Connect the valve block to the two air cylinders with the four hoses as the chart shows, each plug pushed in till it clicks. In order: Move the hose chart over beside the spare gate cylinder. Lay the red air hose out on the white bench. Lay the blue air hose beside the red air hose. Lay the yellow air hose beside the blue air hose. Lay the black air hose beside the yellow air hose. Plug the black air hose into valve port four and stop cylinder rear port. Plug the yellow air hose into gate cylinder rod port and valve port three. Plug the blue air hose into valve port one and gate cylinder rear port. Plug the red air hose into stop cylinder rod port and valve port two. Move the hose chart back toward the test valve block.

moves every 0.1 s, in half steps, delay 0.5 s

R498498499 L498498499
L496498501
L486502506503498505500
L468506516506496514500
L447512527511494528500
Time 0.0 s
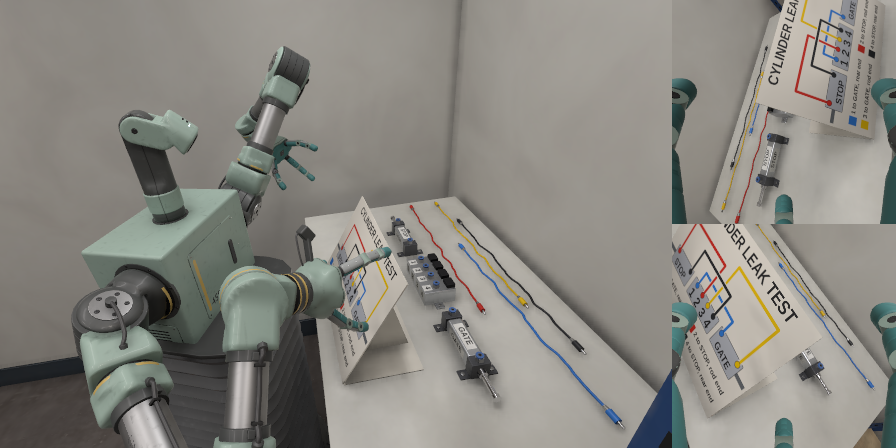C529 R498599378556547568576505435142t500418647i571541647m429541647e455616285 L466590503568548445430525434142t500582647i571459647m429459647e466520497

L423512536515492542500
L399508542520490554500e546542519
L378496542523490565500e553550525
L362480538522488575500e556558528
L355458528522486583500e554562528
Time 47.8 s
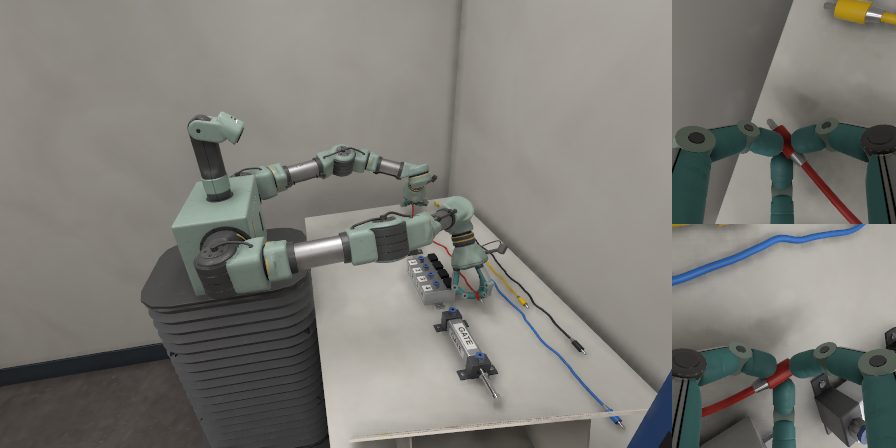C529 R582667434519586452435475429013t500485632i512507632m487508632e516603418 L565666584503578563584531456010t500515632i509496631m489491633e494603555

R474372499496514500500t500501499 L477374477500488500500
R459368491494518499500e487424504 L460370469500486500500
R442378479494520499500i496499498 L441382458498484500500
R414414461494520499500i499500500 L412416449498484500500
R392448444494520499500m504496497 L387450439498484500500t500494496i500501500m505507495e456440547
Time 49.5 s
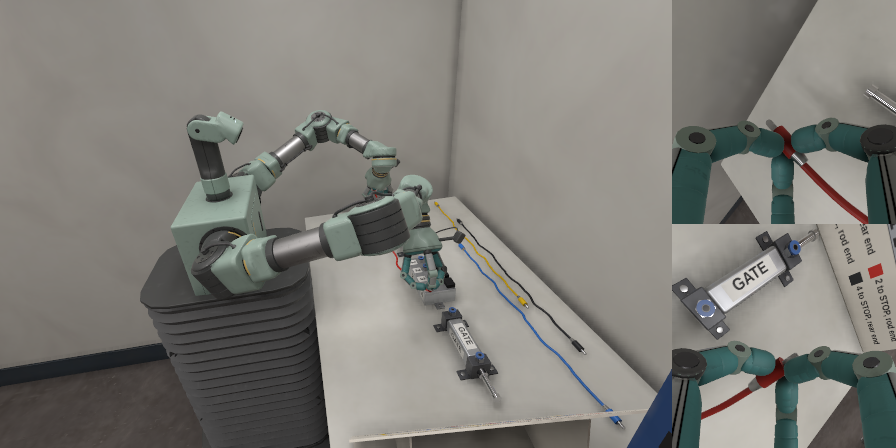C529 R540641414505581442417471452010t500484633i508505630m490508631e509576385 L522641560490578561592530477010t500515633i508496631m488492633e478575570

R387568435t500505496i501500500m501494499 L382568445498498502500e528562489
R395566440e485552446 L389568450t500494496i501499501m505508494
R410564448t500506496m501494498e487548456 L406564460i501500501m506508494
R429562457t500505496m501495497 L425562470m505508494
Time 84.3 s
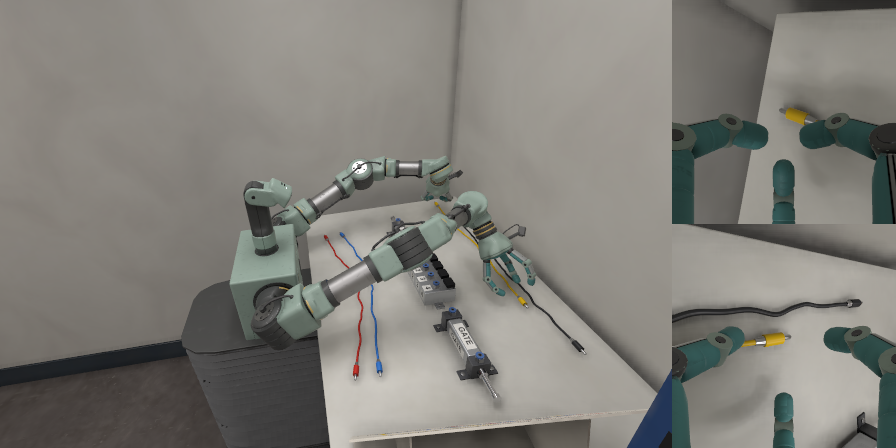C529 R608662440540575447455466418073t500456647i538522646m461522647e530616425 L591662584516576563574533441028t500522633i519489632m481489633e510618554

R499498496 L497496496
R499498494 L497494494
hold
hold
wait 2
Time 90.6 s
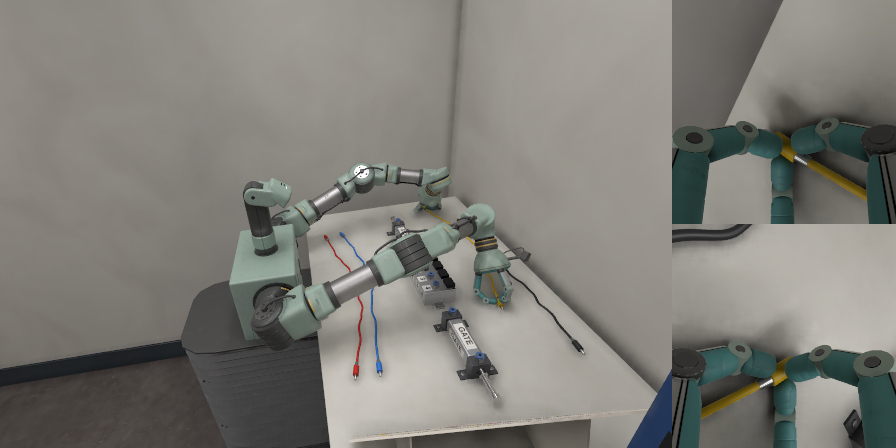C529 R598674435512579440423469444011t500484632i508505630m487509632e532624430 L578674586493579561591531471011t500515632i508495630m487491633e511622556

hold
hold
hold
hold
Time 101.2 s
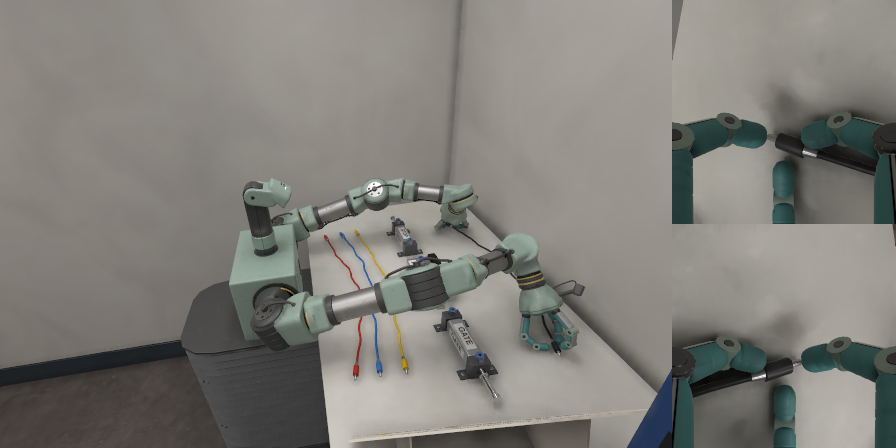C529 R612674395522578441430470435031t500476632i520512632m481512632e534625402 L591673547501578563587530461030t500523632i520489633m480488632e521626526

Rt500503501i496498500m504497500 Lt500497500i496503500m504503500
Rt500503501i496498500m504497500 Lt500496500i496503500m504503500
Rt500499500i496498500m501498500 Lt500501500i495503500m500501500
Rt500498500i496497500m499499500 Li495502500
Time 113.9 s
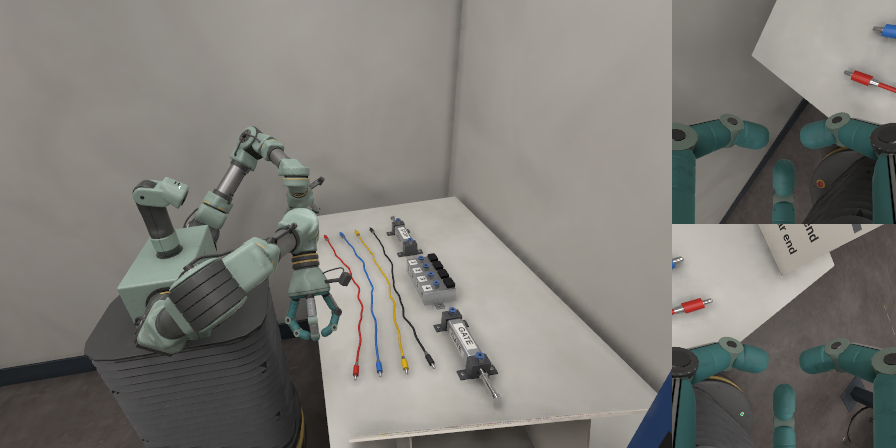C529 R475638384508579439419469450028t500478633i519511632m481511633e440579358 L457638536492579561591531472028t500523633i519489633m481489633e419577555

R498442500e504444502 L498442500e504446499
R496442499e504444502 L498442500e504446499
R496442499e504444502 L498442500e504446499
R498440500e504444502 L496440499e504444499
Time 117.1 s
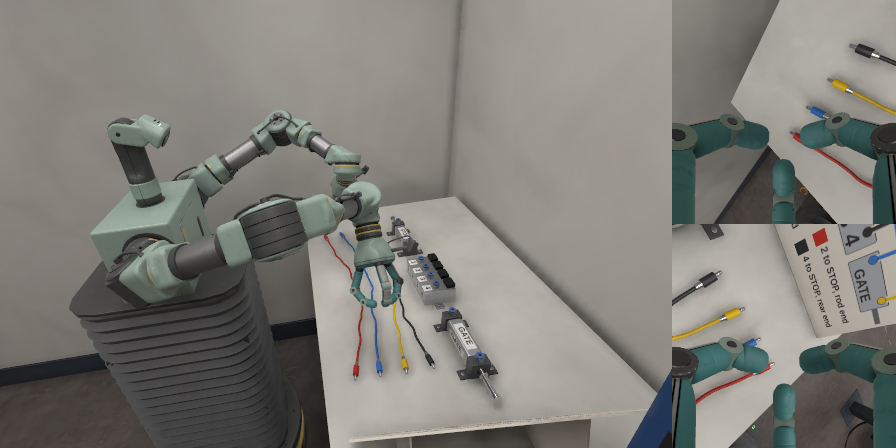C529 R515635398512579439423469445028t500478633i519511632m481511633e467570379 L496635535490579561591531474028t500523633i519489633m481489633e449568541

R516562488 L530558520
R505540489 L516536514
hold
hold
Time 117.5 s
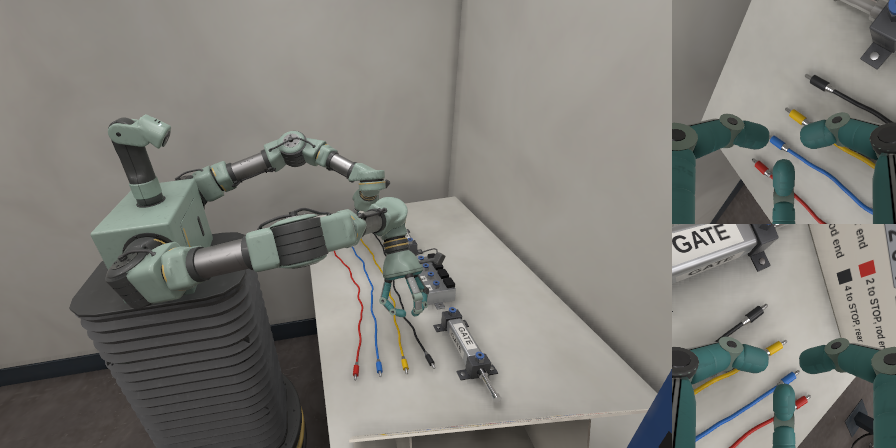C529 R532649403514579440425469442028t500478633i519511632m481511633e473583391 L513649535490578562592532475028t500523633i519489633m481489633e458583529

hold
hold
hold
hold
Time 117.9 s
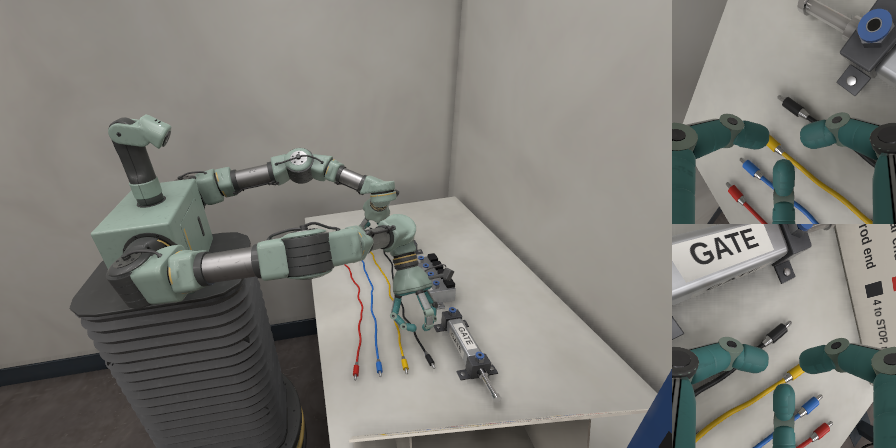C529 R536660402515579440426469440028t500478633i519511632m481511633e475592393 L520660538490578562592531476028t500523633i519489633m481489633e461594523

hold
R494496499 L494498501
hold
hold
L494496499
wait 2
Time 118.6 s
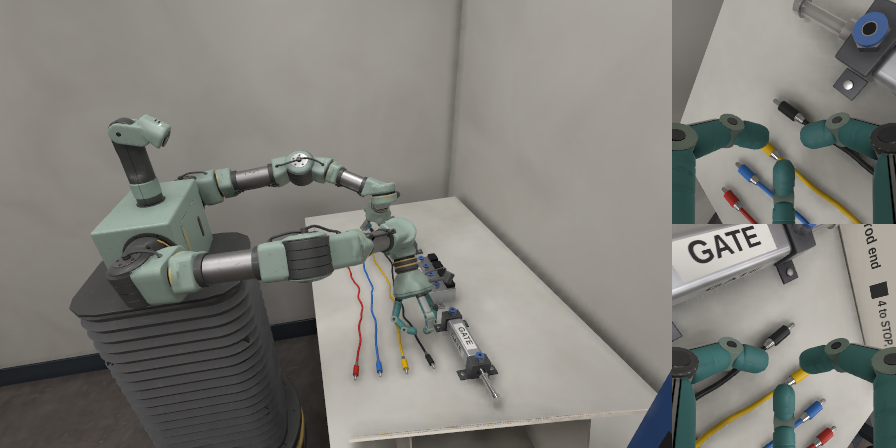C529 R537661402516579440426469440028t500478633i519511632m481511633e475593393 L520661538490578562592531475028t500523633i519489633m481489633e461595523

hold
R501512492500508500500 L497510510500498500500
R506526483502516500500 L496526520
R509544473502524500500 L496542530
R512550469502528500500 L496552534500498500500
R509554473500522500500 L496552530498498500500
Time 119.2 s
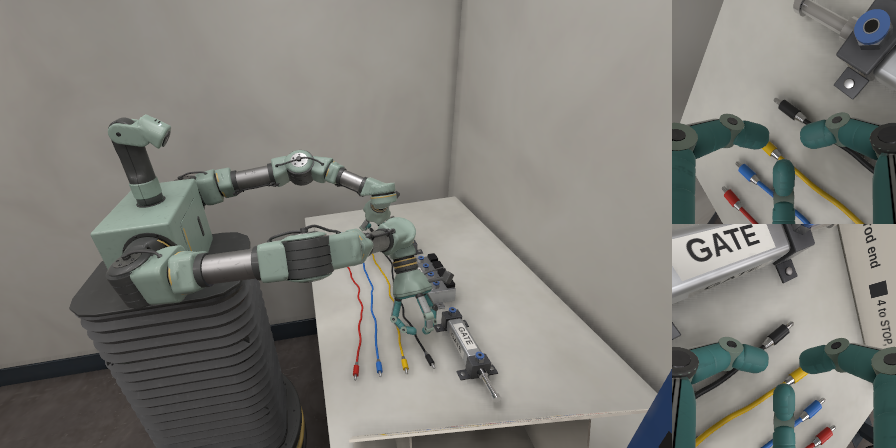C529 R536661401516579440426469440028t500478633i519511632m481511633e475593393 L520661538490578562592531475028t500523633i519489633m481489633e461595523

R505550478500516500500 L495552524
R500542486 L494542515
R497532492 L493534509
R497520494
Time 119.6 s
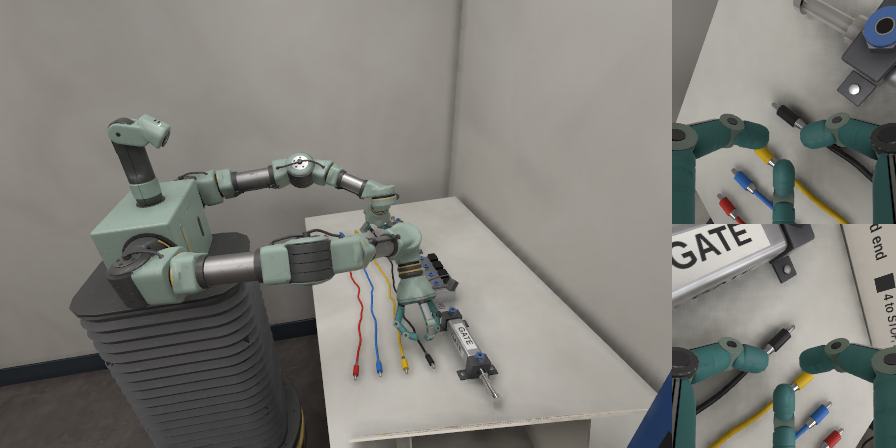C529 R538666398509579440421469448028t500478633i519511632m481511633e476598396 L520666541489578562592531476028t500523633i519489633m481489633e461599524

L494512501
hold
Rt500504500i497498500m503498500 L494510501t500496501i496502500m504502500
R494508497498500502500i496498500m504497500 Lm504503500
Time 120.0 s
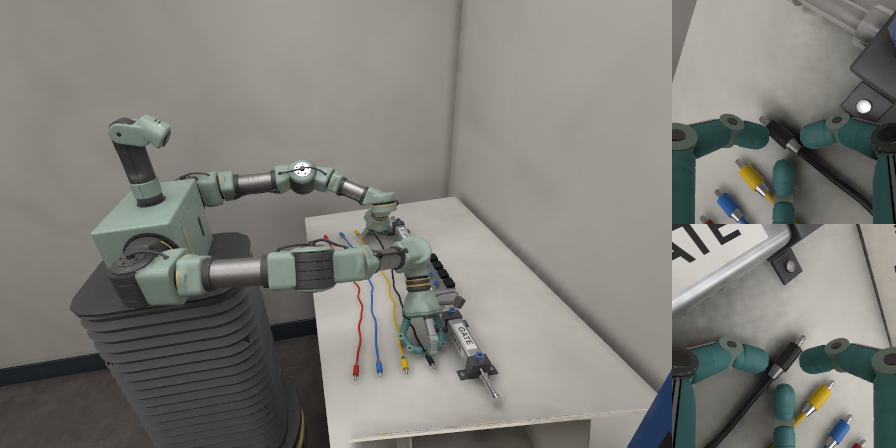C529 R539673396505579439417469453028t500478633i519511632m481511633e476604399 L520673544489579561592531477028t500523633i519489633m481489633e461604525

Rt500504500 Lt500496501i495502500
Rt500503501i496498500m504497500 Lt500496500i495503500m504503500
Rt500503501i496498500m504497500 Lt500496500i495503500m504503500
Rt500503500i496497500 Lt500496500i495503500m504503500
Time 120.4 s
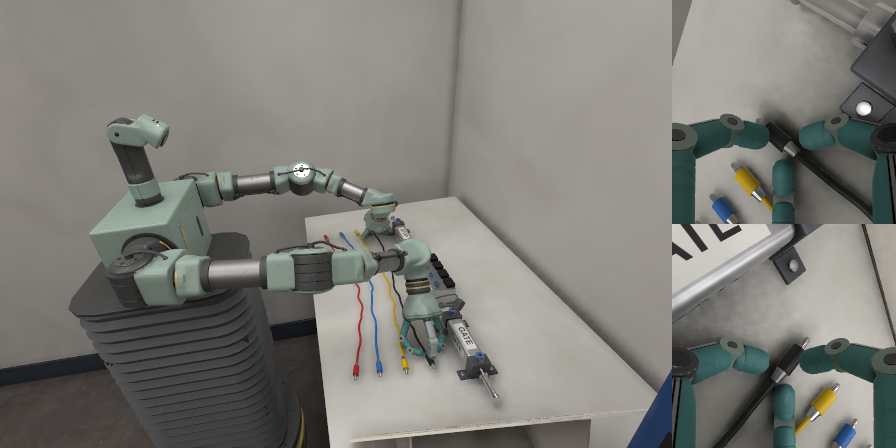C529 R539674396506580440417470453027t500479632i519511632m481511632e476606399 L520674544490579561593530477027t500521632i519489633m482489633e461605525

Rt500504500i496497500m504497500 Lt500496500i495503499m504503500
Rt500504500i496497500m504497500 Lt500496501i499500500m499500500
Ri500500501 Lt500496501m499500500
Rt500500499i498499499m501498499 Lt500499499i496501498m503502498
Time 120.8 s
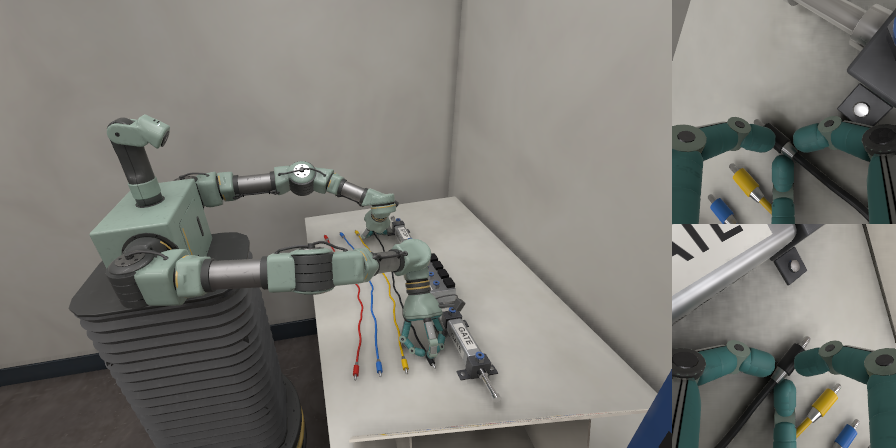C529 R539674396506579439417470453017t500484632i514509632m486509632e476606399 L521674544490579561593529477015t500516632i513492633m487491632e461605525

Rt500502498i495497497m504497496 L494504501t500498497i494503497m505504497
R494496497 L494498501
R496488499 L494490499
R496478503t500503498 L495480495i495502498m505503497
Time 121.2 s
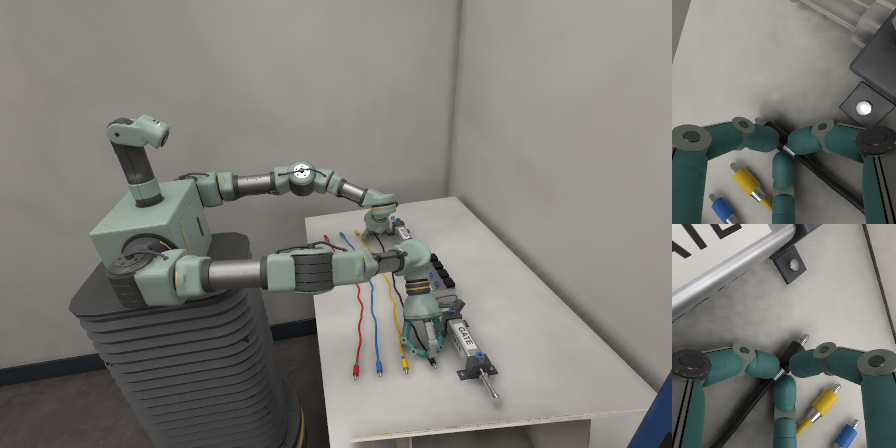C529 R539674395506579439417470453010t500487632i512507633m490507633e476606399 L520674544489579561592530477010t500512633i513494633m489493633e461606525

R495466507i496498498m505497496 L495468491
R494454515t500504497m506496495 L496454483t500496497m506504496
R492450519t500506497i496498499m507495495 L497450479t500495496m507505495
R494460517i496498498m507494494 L496458481i497502499
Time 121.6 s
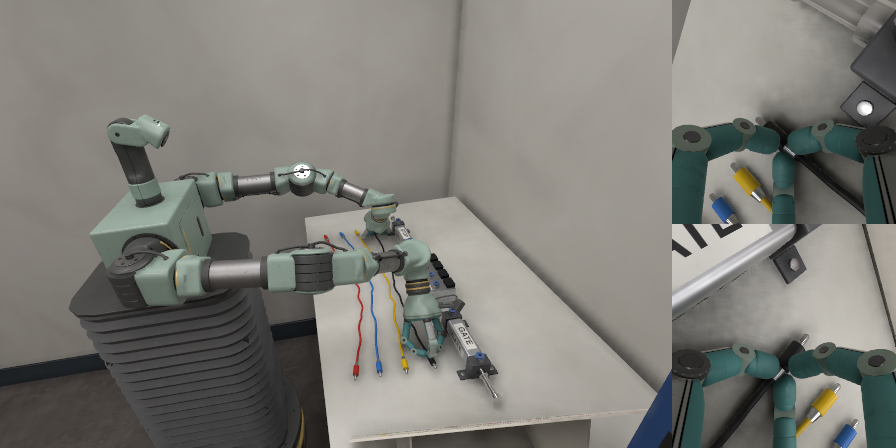C529 R539674395505579439417469453009t500487632i511506632m490506633e476606399 L520674545489579561592531477009t500512633i511494632m489493632e461606524

Ri497498499
hold
Rt500506496
Lt500494496m507506494
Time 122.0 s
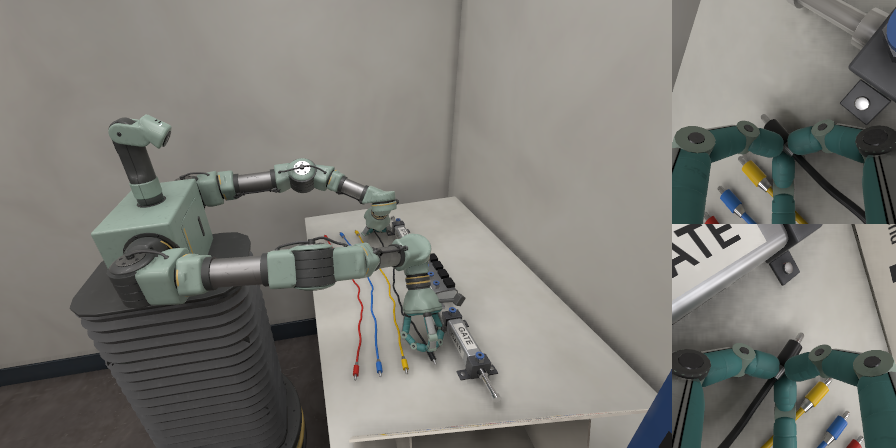C529 R539670397505579439417469453007t500487632i509505630m490507632e476603399 L520670543489579561592531477007t500512632i509495631m489493633e461603525

hold
R494496499
Rm507492494
R496490503506504497500t500506495i496498498m507492492 L497490496495496495500t500494495m508507493
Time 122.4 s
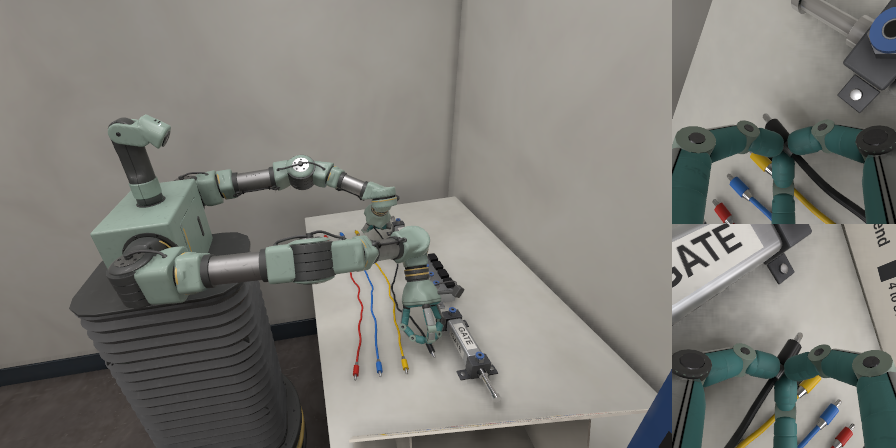C529 R539666399505579439417469453007t500487632i509504631m491507633e476600400 L520666541489579561592531477007t500512632i509495631m490493633e461599524

R498476514519510492500 L501478490483490488500
R499462522532516486500t500507495m507491492 L504464482474484481500t500493495e492484531
R500452528540522483500 L507454479467480474500i498503499
R498450528543524481500 L507452479463478471500
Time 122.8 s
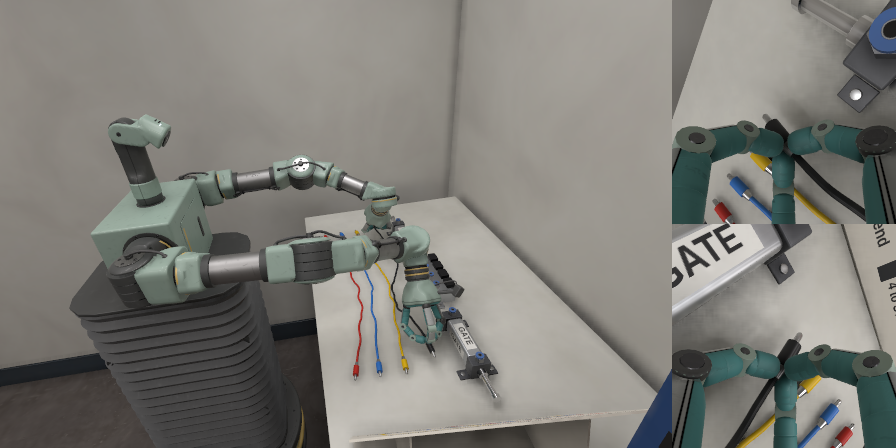C529 R539666399505579439417469453007t500488632i509504631m491507633e476600400 L520666541489579561592531477007t500512632i509495631m489493633e461599524

R500450530542524483500 L507450479461476471500
R500450530542522483500 L507452479461476471500t500493496i493503495m509506494
R502452531544522483500i497499499 L507452477463476473500
R500452528545524481500e495502447 L507452477463478471500
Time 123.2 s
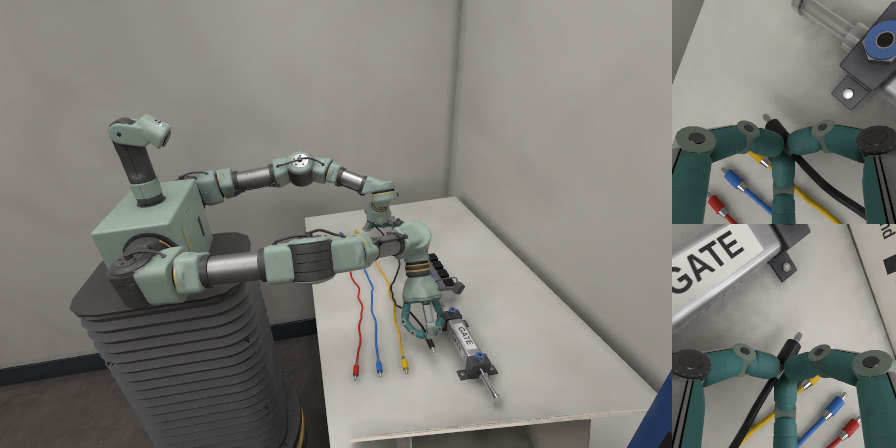C529 R539663401506584447414477455007t500487632i509504631m491507633e476598398 L521663539491584554595524479007t500512632i509495631m489493633e460597526

R500452528545524481500e493506447 L507452477463478473500
R500452528543524481500 L507454477461478471500
R500454530542524483500 L507454477461476471500
R500458534542522483500 L507458475461476471500
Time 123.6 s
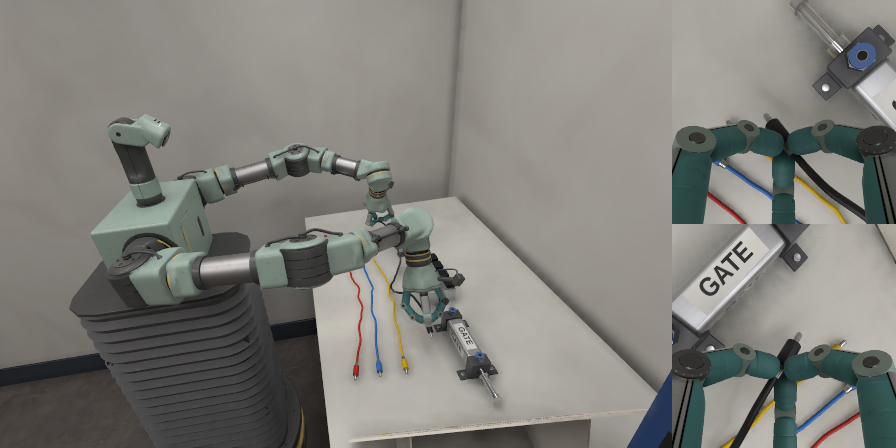C529 R540656406508594466407495463007t500487632i509504631m491507633e475593390 L523657536499594535599505489006t500512633i508496631m490494633e457593536

R501466536544522483500t500507496i493497495m509494493 L509464473463476471500
R501472540545522481500 L512472469463478473500
R503480543545524481500 L512478465463478473500
R502486547543524481500 L515484462461478471500
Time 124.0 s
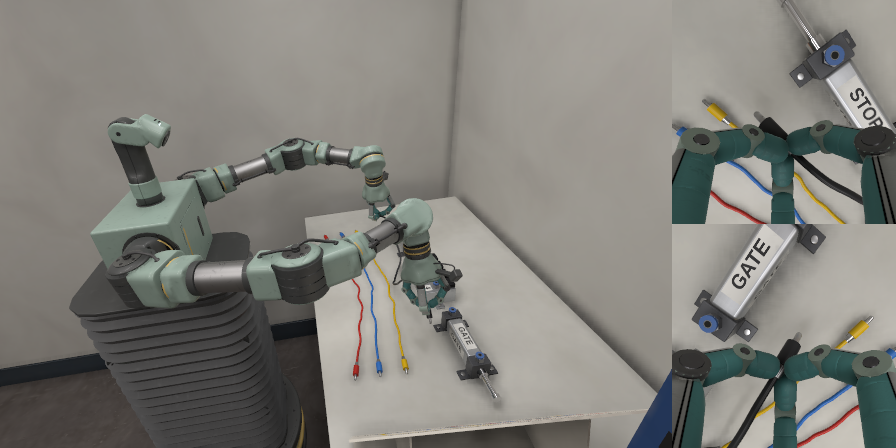C529 R540650411515598487404511476007t500487632i509504631m491507633e473593380 L525650531510598517599489501002t500511633i505497628m491493633e453590546

R504492549543524481500 L515490458461478471500
R504494551543524481500 L517494458461478471500
R504496551545522481500 L517494458461478471500
R504496551545522481500 L517496458463478471500
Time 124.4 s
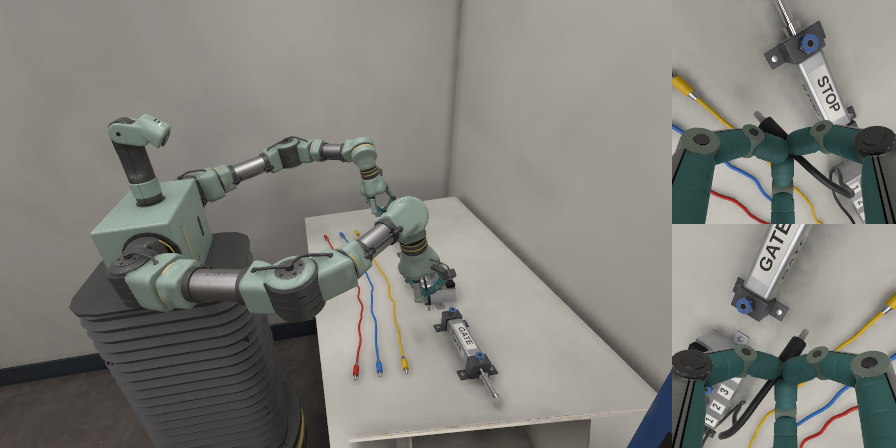C529 R541644419525596510403526494003t500489632i505503628m492507633e471596370 L528645526526597498595475519002t500511633i505497628m491493633e448593556

R504496551544522483500 L517496458463476471500
R504496551544524483500 L517496458463476471500
R506498551542524483500 L517498460461476471500
R508502547543524481500 L521502464461478471500
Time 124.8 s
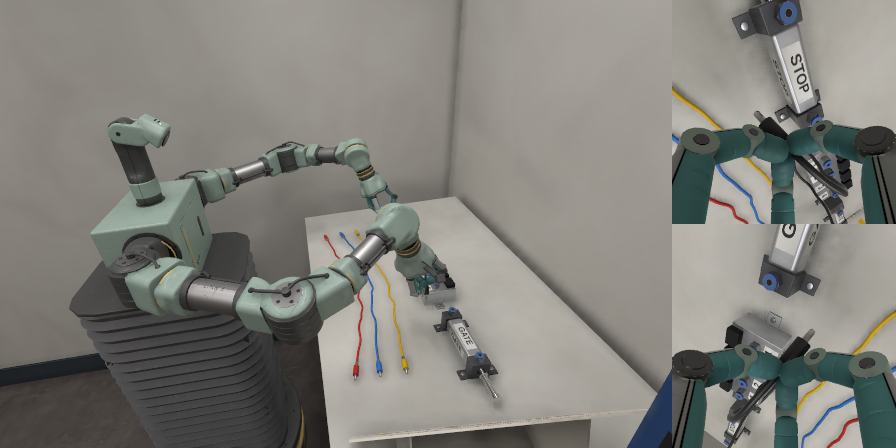C529 R543643427537589527407534513003t500489632i505503628m492507633e469604365 L531644519541590483587467536002t500511633i505497628m491493633e445601561

R513506542543522481500 L522506469461478471500
R520510537540520483500 L529512475465480473500
R530518530536518484500 L536518482469482476500
R539522525528514489500 L542522487476486483500
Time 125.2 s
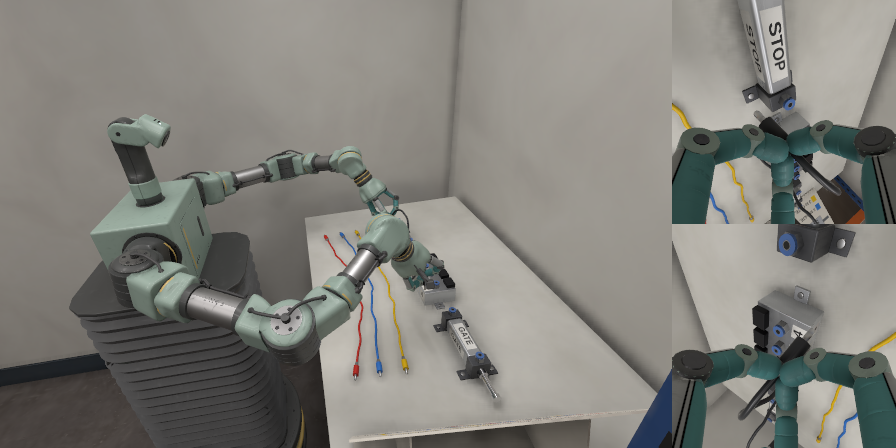C529 R544643434547579540412537530003t500489632i505503628m492507633e468612363 L534643513555580474578463551002t500511633i505497628m491493633e443608564

R544526522 L543524491
R536520517 L537518495
L523510497
R507502505 L508502497500500498500
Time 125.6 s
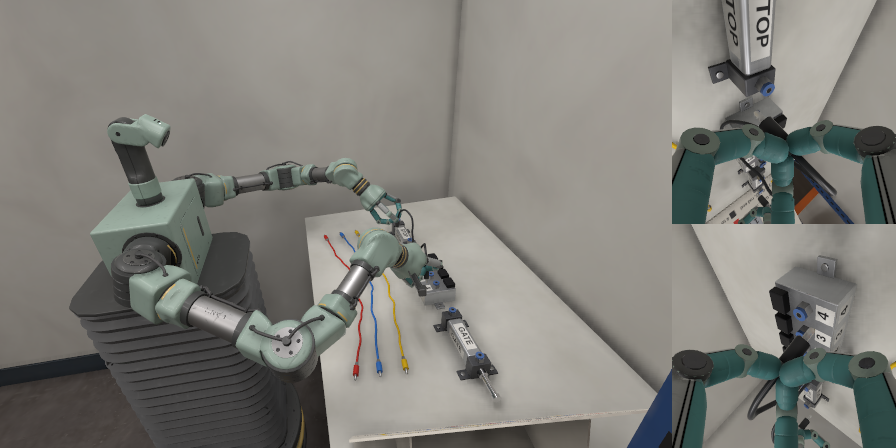C529 R547644441559564549420536548002t500489632i505503628m492507633e465623362 L539644508569565467565464567002t500511633i505497628m491493633e440619565

R500498500500502498500
hold
hold
L498498500
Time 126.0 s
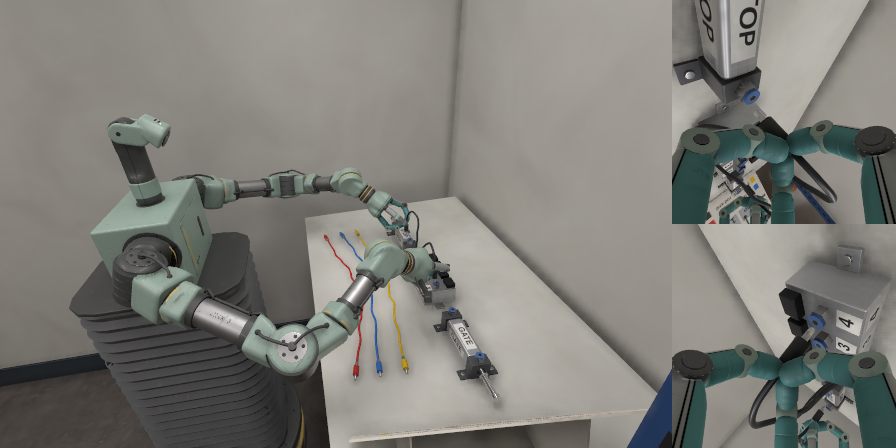C529 R554648445563558552424533555002t500489632i505503628m492507633e465630367 L546648507574558466560466573002t500511633i505497628m491493633e441626562

hold
hold
hold
hold
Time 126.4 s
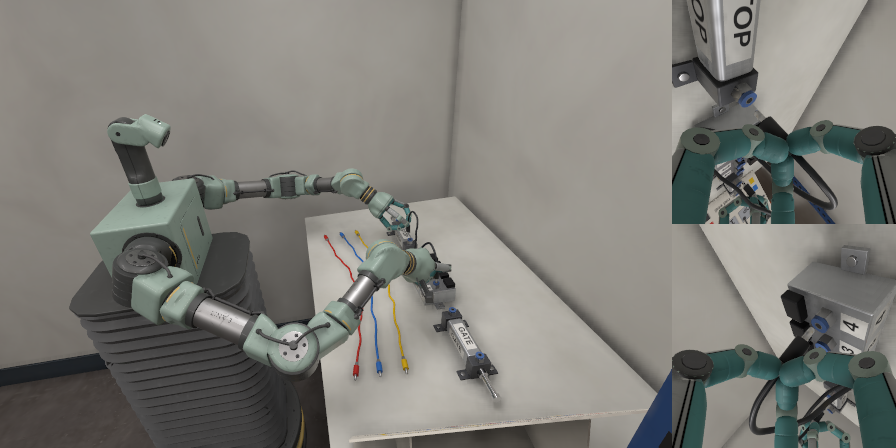C529 R554648445564557552424534556002t500489632i505503628m492507633e466631368 L547648507574557466560466573002t500511633i505497628m491493633e442626561

L498496498
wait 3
R498500502506500503500 L498502500
R500506502511500505500i497499500m507493494 L498508502
R500510502515500510500 L500514502
R502512502517500510500 L500516502
R501510506 L502516496
R503508510 L505512493
R502508514 L508510487
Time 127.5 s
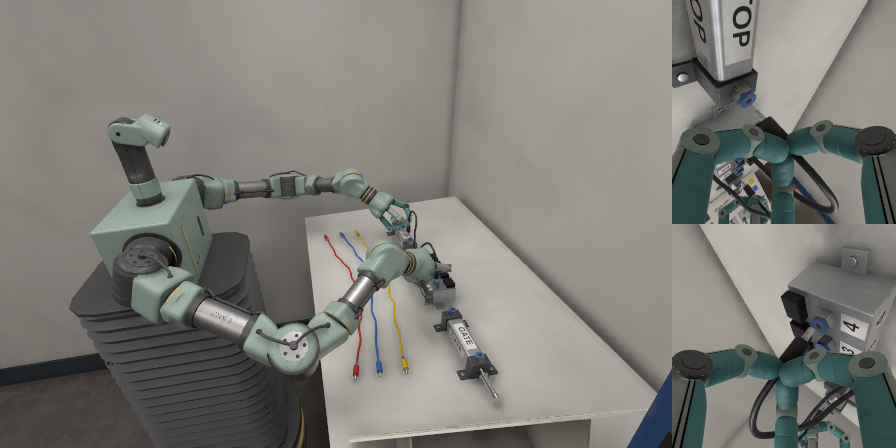C529 R554648445564557552424534556002t500489632i505503628m492507633e466631368 L547648507574557466560466573002t500511633i505497628m491493633e442626560

R502508514 L508508487
R501508508 L503508490
R498508504 L498508498
R496512498 L496510501t500494496i498501500
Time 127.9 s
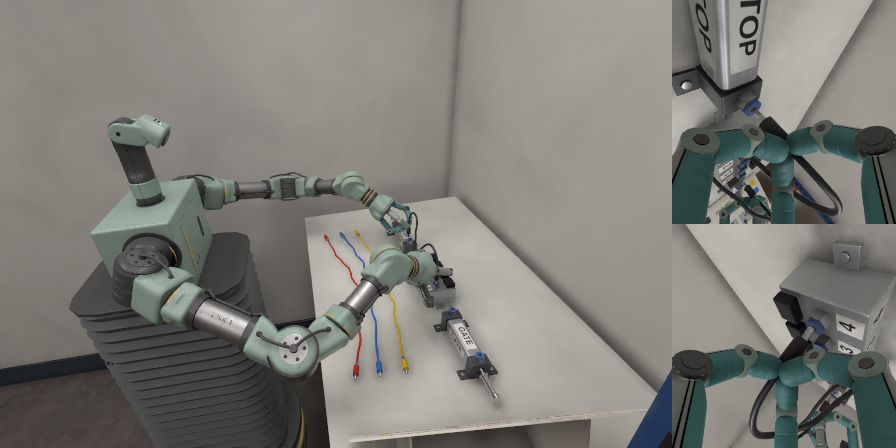C529 R555650445561556556423525559002t500489632i505502628m492507633e465633369 L547651507574557466560466573002t500511633i505497628m491493633e442628560

R497514496t500507496i496498499m508493493 L496512503t500493496i497502500m509507493
R497516496i495498498m509492492 Lt500492495i496502499m510507492
Rt500508495i495497497m510491491 Li495503498m511508491
Rt500509495i495497497 Lt500491494
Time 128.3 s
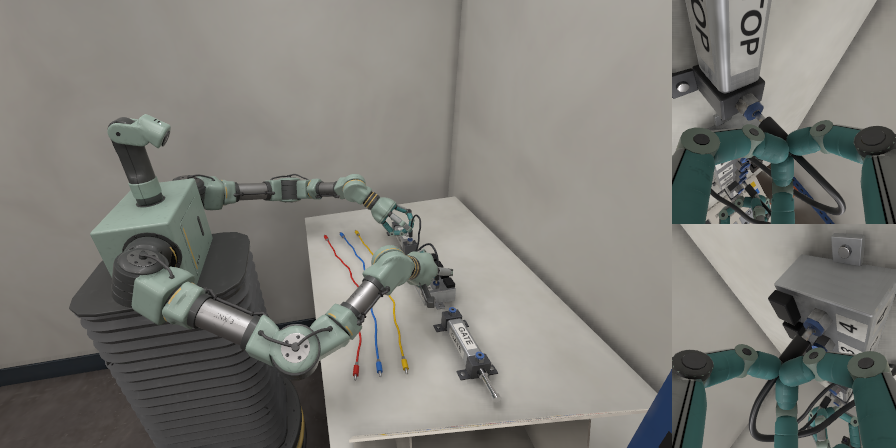C529 R556651448561555557423525559002t500489632i505502628m492507633e466634371 L549653505574557466560466573002t500511633i504497627m491493633e443629558

R498514498499500504500m511492491 L498508500
hold
hold
hold
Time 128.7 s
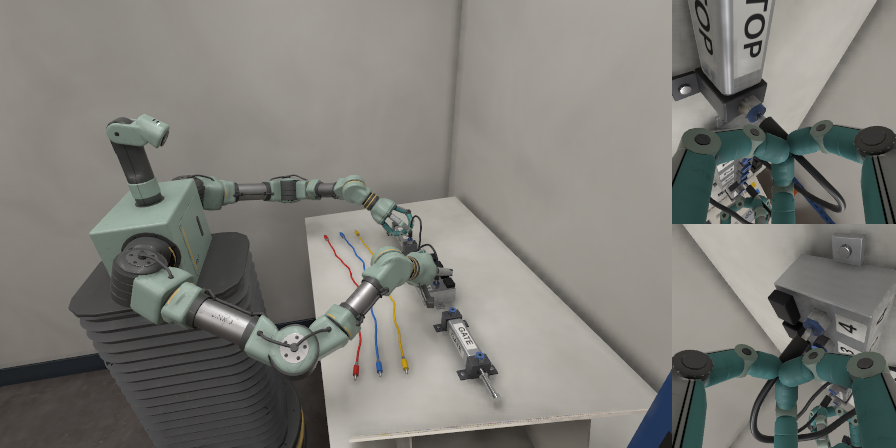C529 R555652447561555557423525559002t500488632i504502628m492507633e465634371 L548653506575557466560465572002t500511633i504498628m490494633e442629558

R496506499
R496498499
R496490499
R498484498
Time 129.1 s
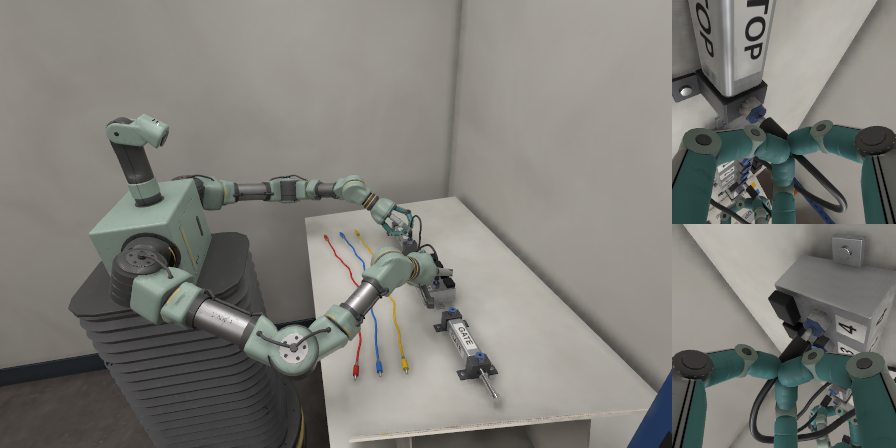C529 R555652447561555557423525559002t500489632i504502628m492507633e465634371 L548654506575557466560465573002t500511633i504498628m490494633e442630558

R497482494
R493482489t500506496i497499499m508492493
hold
hold
